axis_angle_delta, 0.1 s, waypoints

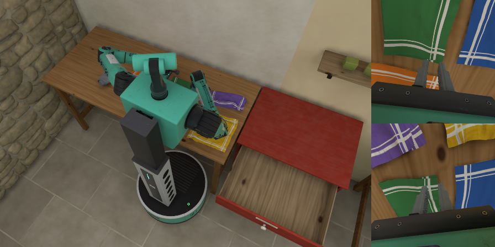R 472 31 853, 0 0 -100, -100 -6 0, 20. L 469 281 854, 1 -1 -100, -100 -5 -1, 20. Base. Camera -536 -539 2385, 43 29 -85, 51 -86 -4

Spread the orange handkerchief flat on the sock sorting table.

right position: 0.0 0.2 0.0; rotation: -0.83 0.56 0.05 0.3
left position: 0.0 0.2 -0.1; rotation: -0.76 0.61 0.20 0.1
base: 0.0 2.0 0.2
